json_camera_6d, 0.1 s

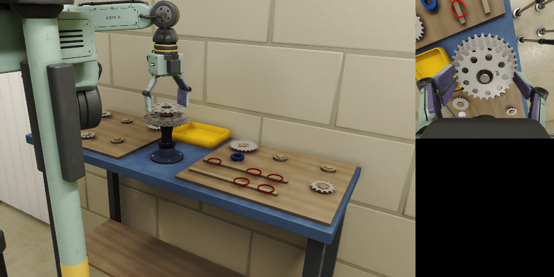R -117 -92 998, -3 94 34, -77 20 -61, 103. Base. Camera 424, 3 -94 -35
{"arm": {"position": [-0.117, -0.092, 0.998], "rotation": [0.639, 0.282, -0.715, -0.768, 0.198, -0.609], "gripper": 0.103}, "base": [0.000, 0.000, 0.000]}

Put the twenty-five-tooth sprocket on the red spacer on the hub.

{"arm": {"position": [-0.117, -0.087, 0.999], "rotation": [0.640, 0.284, -0.714, -0.768, 0.197, -0.610], "gripper": 0.096}, "base": [0.000, 0.000, 0.000]}
